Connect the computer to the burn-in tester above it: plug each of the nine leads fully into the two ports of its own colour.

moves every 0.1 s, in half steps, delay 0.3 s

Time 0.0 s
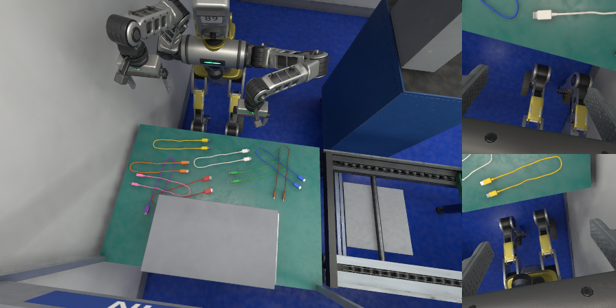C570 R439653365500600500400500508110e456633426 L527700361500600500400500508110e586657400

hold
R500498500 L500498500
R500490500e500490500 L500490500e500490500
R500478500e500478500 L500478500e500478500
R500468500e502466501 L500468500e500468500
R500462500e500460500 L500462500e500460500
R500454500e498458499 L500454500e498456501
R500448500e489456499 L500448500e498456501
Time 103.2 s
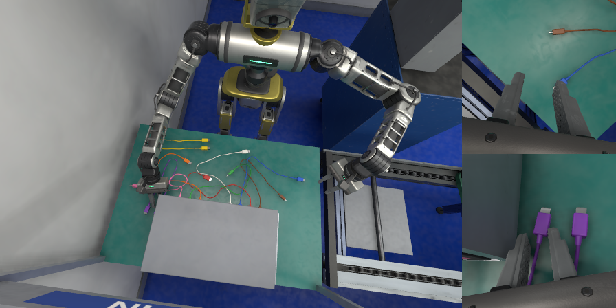C570 R432739277505572431400500493022e440701387 L596697292470594484455500589034e653651360

R500498500500500500478
hold
hold
hold
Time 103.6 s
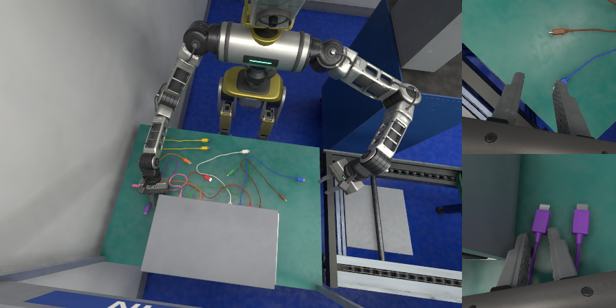C570 R432740277505572431400500492022e440701387 L596697292470594484455500589034e653651360

hold
hold
hold
hold
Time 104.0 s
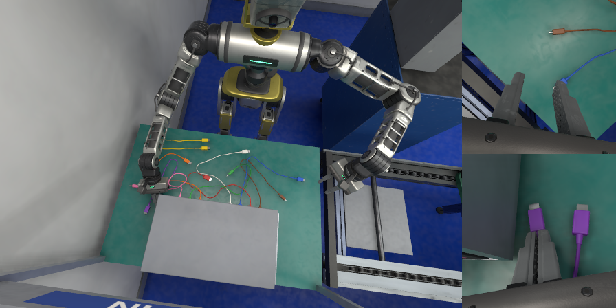C570 R432740277505572431400500492002e440701387 L596697292470594484455500589034e653651360

R496484501500502500500
R491468504500506500500
R482464509500516500500
R473470515500524500500
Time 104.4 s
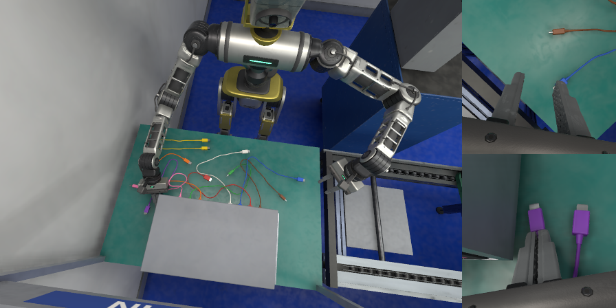C570 R432740277505572431400500493002e439701387 L596697292470594484455500589034e653651360

R458480523500536500500e515514517
R446492530500546500500e523518517
R443504533500548500500e524518514
R448512530501542502500
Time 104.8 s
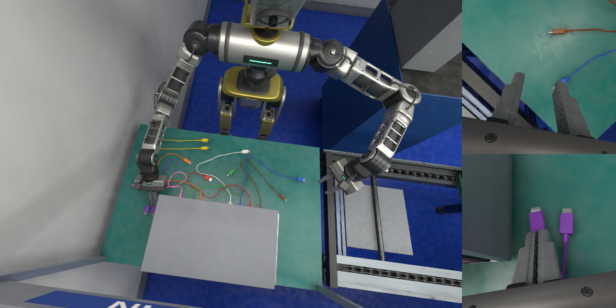C570 R428733279498572430400500503002e439701389 L596697292470594484455500589034e653651360

R460520523501532502500
R475526517500522500500
R482528511500514500500
R489528507500510500500
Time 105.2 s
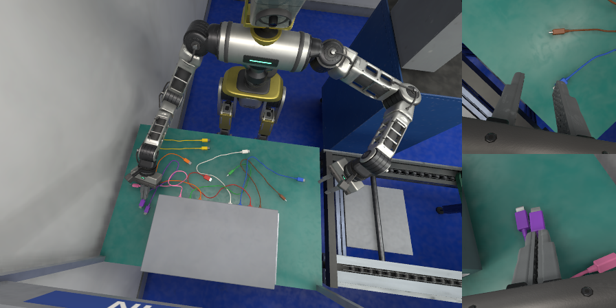C570 R415734286473572436408500538002e445705392 L596697292470594484455500589034e653651360

R495518503500506500500
hold
hold
hold
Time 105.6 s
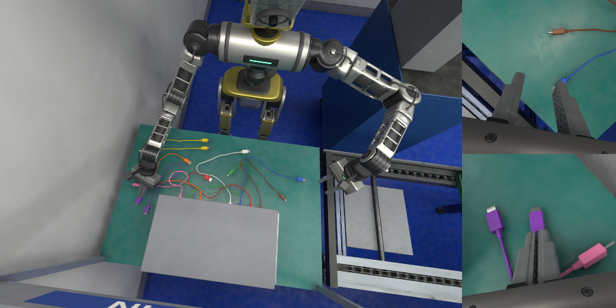C570 R412739289467572439412500547002e447706392 L596697292470594484455500589034e653651360

R500500500
R500500500500500500523
hold
hold
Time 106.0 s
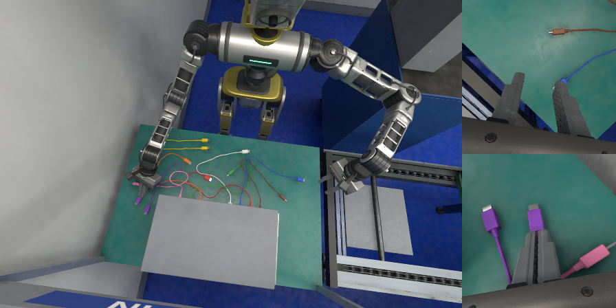C570 R412740289467572439412500548002e447706392 L596697292470594484455500589034e653651360

hold
hold
R504490509
R509476518500500500504
